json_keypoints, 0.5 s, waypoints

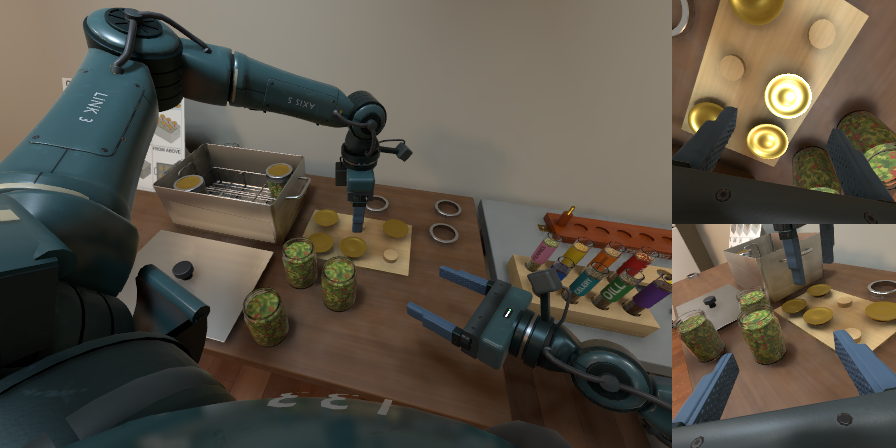R 395 58 136, 18 95 -26, 98 -19 -1, 88. L 504 261 129, 1 1 -100, -83 -55 -1, 83. Base. Head 33 43. Camera 98 45 519, 61 40 -68, 55 -83 0
{"right": {"points": [373.3, -56.2, 166.7, 342.2, 67.9, 136.3, 448.0, 47.4, 135.3]}, "left": {"points": [503.2, 259.7, 248.5, 461.3, 233.0, 127.8, 547.1, 289.6, 129.2]}, "base": [0.0, 0.0, 0.000], "head": [0.583, 0.750]}

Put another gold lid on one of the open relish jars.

{"right": {"points": [373.3, -55.9, 166.8, 342.3, 68.2, 136.2, 448.2, 47.6, 135.2]}, "left": {"points": [498.9, 231.5, 197.3, 460.3, 198.9, 77.0, 539.0, 265.1, 77.7]}, "head": [0.580, 0.750]}
